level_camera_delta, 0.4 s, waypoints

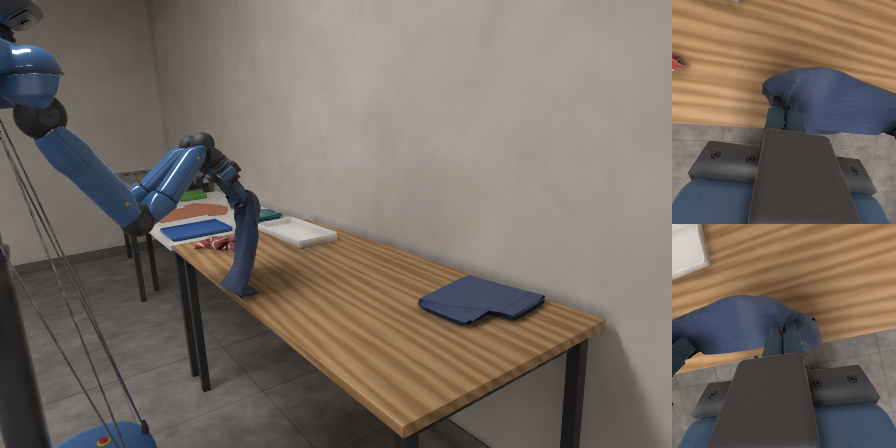R -333 283 1603, 45 83 33, 48 8 -87, 6. L -417 300 1759, 51 83 20, 49 -9 -87, 7. Base. Camera 628, -1 24 97, 100 5 0

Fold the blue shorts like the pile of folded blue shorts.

R525520514499500502501 L525519514499501501497 B500500500
